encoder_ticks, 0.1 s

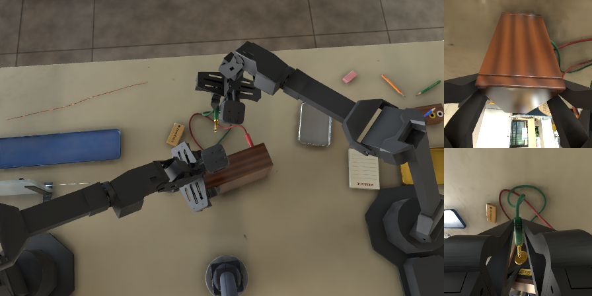R joints 46 37 60 18 76 -127, 401 -31 106, -12 30 -95, -19 -94 -28, 10. L joints 68 12 106 9 30 -15, 229 3 96, 12 -53 -84, 97 23 0, 58. Camera 23 6 972, 30 -4 -95, -13 -99 0
2571,2465,2730,2249,2911,598,10,2824,2189,3249,2153,2390,1873,58

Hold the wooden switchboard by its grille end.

2600,2465,2744,2201,2923,461,0,2824,2189,3249,2153,2390,1873,48
